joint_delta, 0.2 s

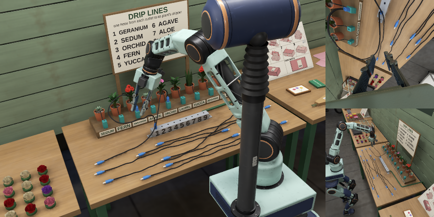R joints -44 30 -35 90 41 59 44, 550 267 223, 11 34 -93, -74 -60 -30, 34. Torso joints 330. Base. Camera -688 583 984, 81 -28 -52, -37 -93 -8

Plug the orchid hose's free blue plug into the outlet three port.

R530547540469587536572500
